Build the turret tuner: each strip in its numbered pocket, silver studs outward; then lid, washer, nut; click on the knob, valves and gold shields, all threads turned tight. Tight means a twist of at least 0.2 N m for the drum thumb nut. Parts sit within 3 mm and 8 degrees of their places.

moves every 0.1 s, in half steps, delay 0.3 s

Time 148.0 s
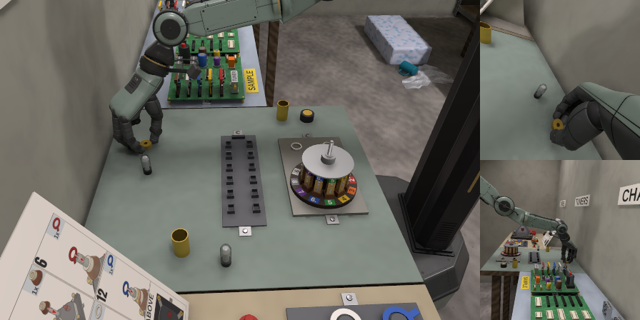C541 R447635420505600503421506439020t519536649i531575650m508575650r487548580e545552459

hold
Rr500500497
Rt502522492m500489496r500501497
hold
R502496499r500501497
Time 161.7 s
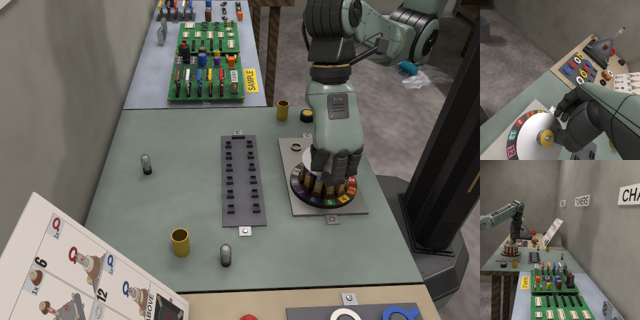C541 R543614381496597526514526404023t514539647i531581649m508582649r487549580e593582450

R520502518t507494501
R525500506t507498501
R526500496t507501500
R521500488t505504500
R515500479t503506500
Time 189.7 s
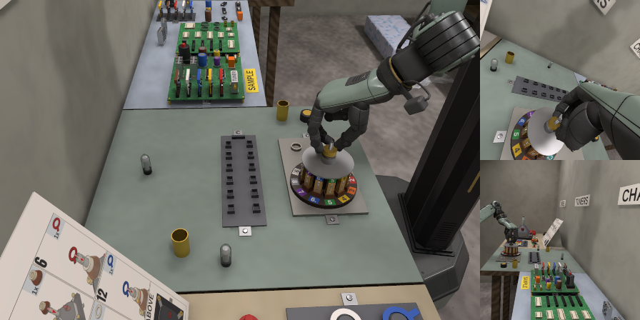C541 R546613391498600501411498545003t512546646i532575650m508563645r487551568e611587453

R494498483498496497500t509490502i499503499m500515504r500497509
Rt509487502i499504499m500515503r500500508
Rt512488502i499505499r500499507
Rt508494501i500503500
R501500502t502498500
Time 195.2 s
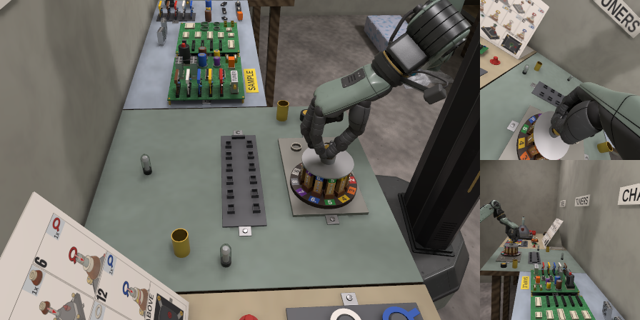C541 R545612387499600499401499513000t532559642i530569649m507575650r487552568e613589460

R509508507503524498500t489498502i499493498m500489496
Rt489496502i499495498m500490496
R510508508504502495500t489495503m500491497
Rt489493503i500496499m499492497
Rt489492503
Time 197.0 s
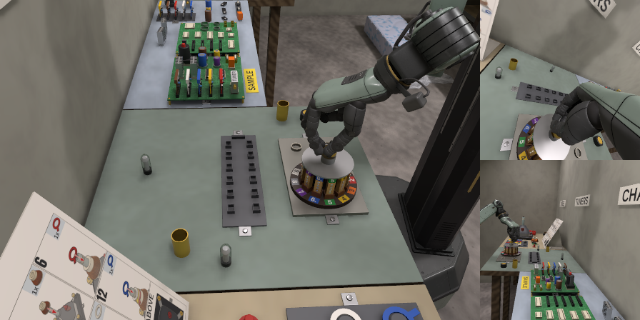C541 R543611387497600498410498544001t528551646i530568649m509573650r487551569e610586450

Rt489479503m499507500r500499506
Rm500503500r500500503
R500502500501500497500t499497500m500501500
Rt501501500
Rt501502500
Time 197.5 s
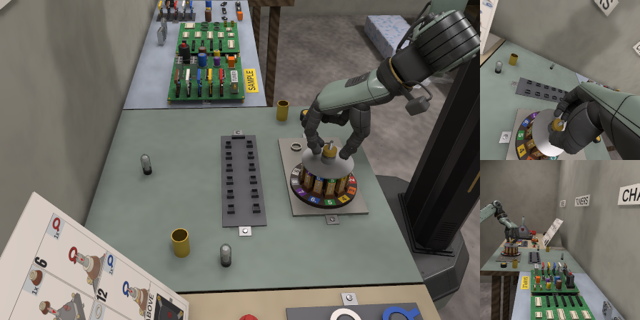C541 R546612388499600500410499543036t518528649i531582650m508583650r487548579e610586451

R500498500t501502500
hold
hold
R500498500500488500500
R500496500500472500500
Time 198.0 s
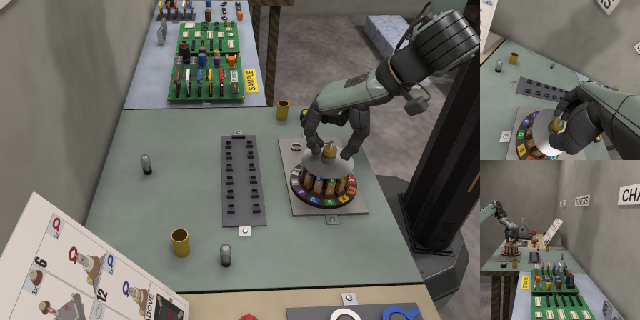C541 R546612388500600500410500544034t519529649i531582650m508583650r487548579e610586451

R501494502500464500500
R501492502500462500500
R501494502500472500500
R500498500498488501500
hold
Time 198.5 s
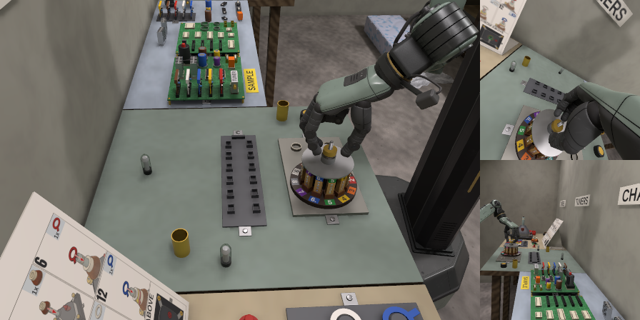C541 R546611388500600501402500520034t519529649i531582650m508583650r487548579e612588456

hold
R500496500
R501480502t500496500i500504500m500503500
R500462504m500504500
R500462516500504500500
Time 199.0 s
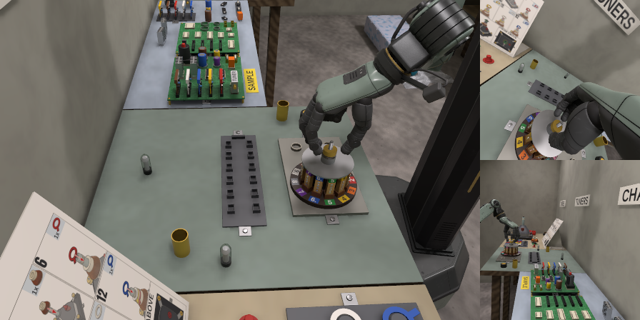C541 R546611388500600500401500515034t519529649i531582650m508583650r487548579e613588458

R499474533502512499500
R499498564502522499500
R499522592500528500500
R499534603500530500500
R500536605500532500500
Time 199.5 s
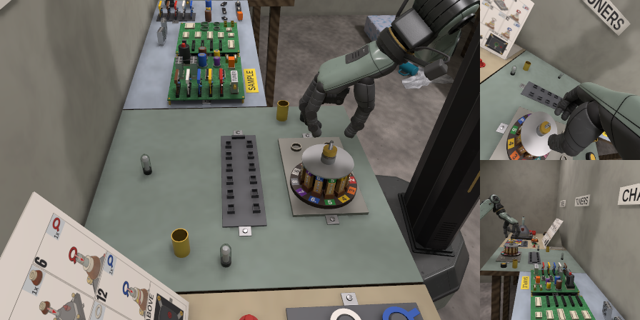C541 R546604396500600500403500524042t519526649i531586650m508587650r487548579e613588459

R499540603502532499500
R498544602503532501500
R500544600503532501500
R501544598501532502500
R499546592501530502500
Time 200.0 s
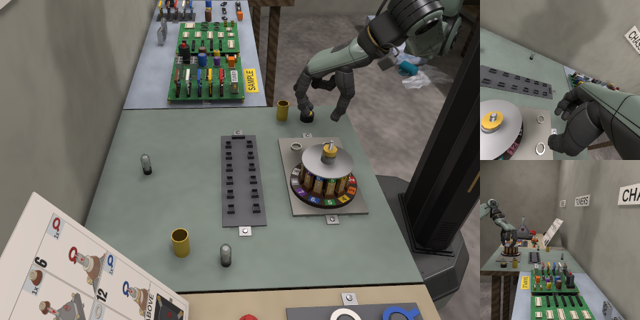C541 R545614425500600499414500551042t519526649i531586650m508587650r487548579e622591476

R499544580502524499500
R498538559502518499500
R499530538503512501500
R500522519501506502500
R500516504
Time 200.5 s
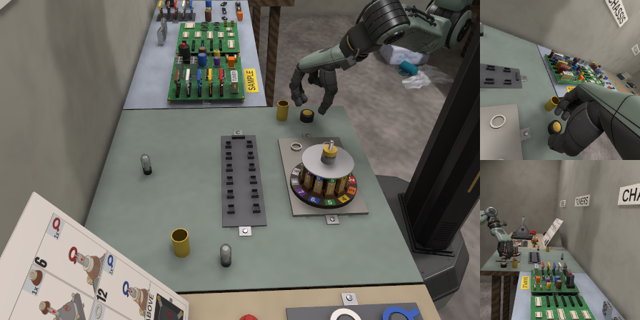C541 R545626448501600499430501571042t519526649i531586650m508587650r487548579e632590485

R500510500
hold
hold
hold
R500508500
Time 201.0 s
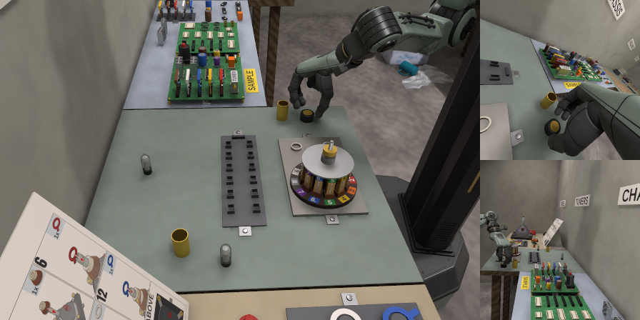C541 R545630450500600500431500573042t519526649i531586650m508587650r487548579e633590487

R499514498
R499518498
R500516500
R501514502
R500510500
hold
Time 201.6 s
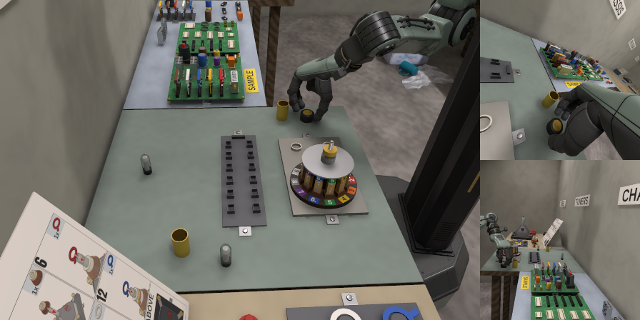C541 R545632450500600500431500573042t519526649i531586650m508587650r487548579e634590487

hold
hold
Rt500506500i500497500m500496500
Rt500509500i500494500m500493500
Rt500512500i500491500m500490500
Rt500506500i500490500m500495500
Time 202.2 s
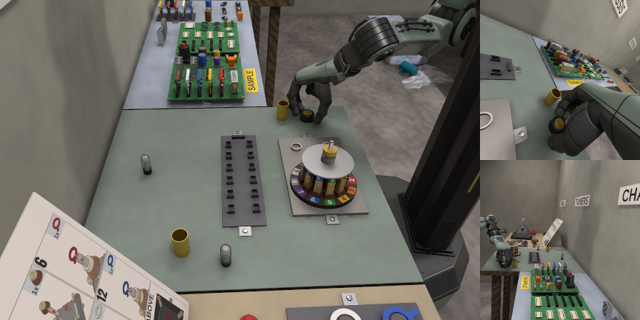C541 R545635450500600500431500573042t519526649i531586650m508587650r487548579e634590487

Rt501506498i499498500m500497499
Rt502521493i498493497m499492496r500500497
Rt504534487i497488495m499486493r500500496
Rt503527491i498489496m499488495
Ri498487497m500487496r500500497
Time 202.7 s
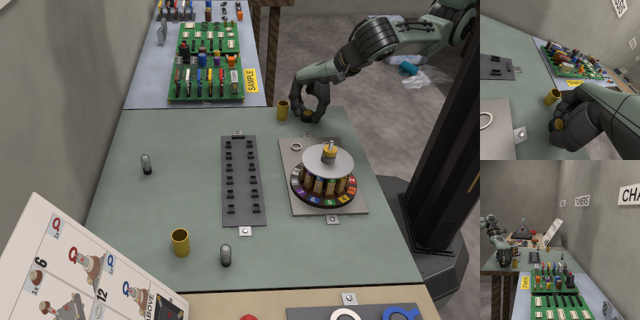C541 R545635450500600500431500573028t519533649i531580650m508580650r487548579e634590487

Rt502525492m500486495r500500497
Rr500500497
Ri499486496r500501497
Rr500501497
R501488497
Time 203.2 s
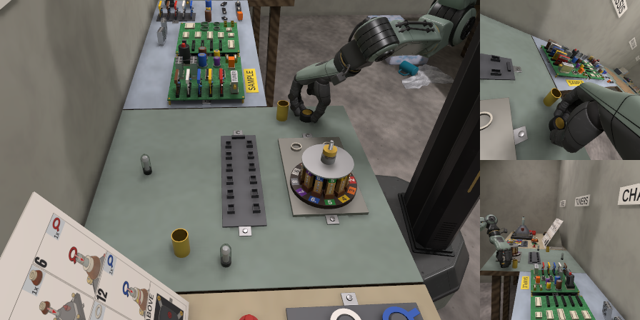C541 R545635450500600500431500573027t520535648i531581650m508581650r487548573e634590487

R500468493500498500500r500501497
R500450472500490500500
R500438442502478499500
R500436418502470499500t503530490i497485496m499484494r500502499
R502438406500466500500t503533488i497483495m499483493
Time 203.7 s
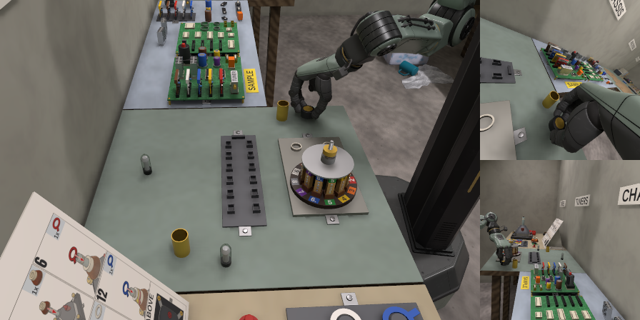C541 R545630449500600500430500572026t520535648i532580650m508581650r487550569e633590487

R501442401499464498500t503536486i497482494m499481492
R501444397499462498500
R502448394499462498500
R502452394497460499500
R500456395497460499500
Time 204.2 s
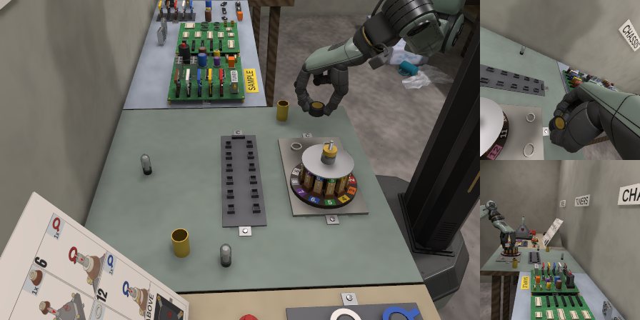C541 R546611422500600501410499544026t519535648i531580650m508580650r487552568e621591475

R500462400500462500500
R501472413500468500500
R500486434497476499500
R499500459497484499500
R500512484
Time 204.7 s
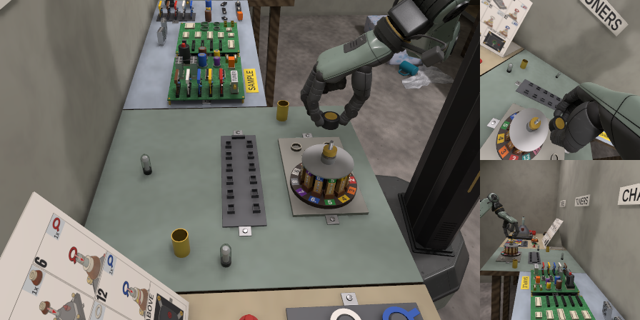C541 R546600394500600501401500510026t519535648i531580650m508580650r487552568e612588459

R501514497
R500510500
R500506500
hold
hold
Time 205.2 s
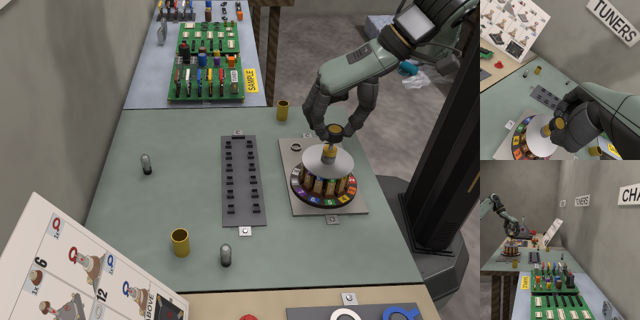C541 R546602389500600500400500503026t519535648i531580650m508580650r487552568e612588457

hold
R500502500
R500506500501500502500
R500508500
R500508500
R500510500
R500512500
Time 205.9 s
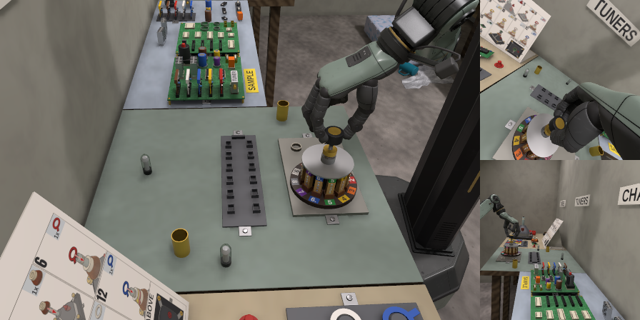C541 R546603389499600501400499503026t519535648i531580650m508580650r487552568e612588458

R500510500
R500506500
hold
hold
R500502500t507548476i496475491m499475488
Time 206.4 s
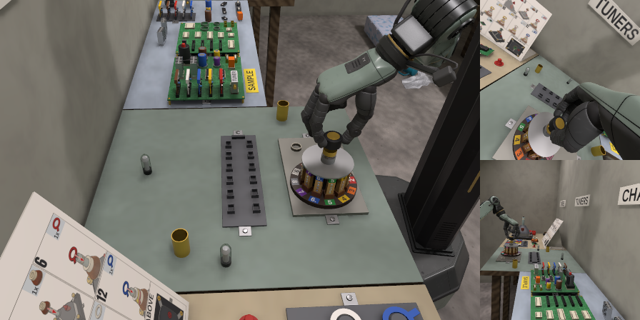C541 R546606389499600501400499503026t519535648i531580650m508580650r487552568e613588459

R500504500t508551474i496474490m499473488
R500506500t508551473i496473490m498473487
R500510500t508551473
R500514500500500500500
R499520503
R499526503
R498530501
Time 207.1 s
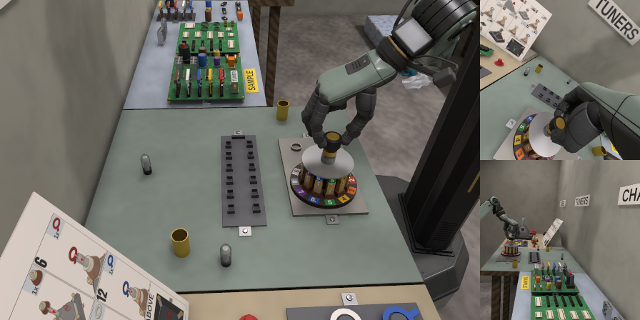C541 R546606388498600500400498503024t519536648i530580650m505579649r487552568e613588459

R498534501
R498536501
hold
Rt508551473i497473490m502475489
R498534501
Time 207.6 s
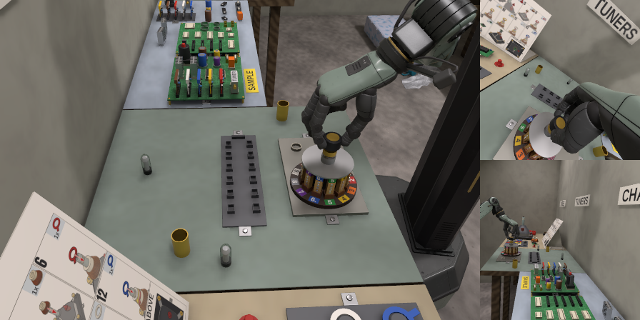C541 R546607388498600499400498503024t519536648i530580649m505579648r487552568e613588460

hold
hold
R500522500t503528490i499486496m501487495
R500510500t501500500i500499500m500499500
R500504500t500499500i499500500m499500500
R500502500i499501500
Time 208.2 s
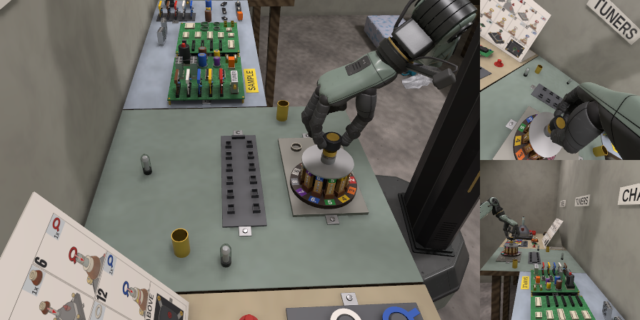C541 R546607389498600499400498504025t519536648i530580649m506579649r487552568e613589460

Rt500501500m500501500
Rt500500499i500501500
Rt500496500i500504500m501505500r500500501
Rt500490500i500508500m502508500r500498505
R500500500i500508500m502509501r500497508
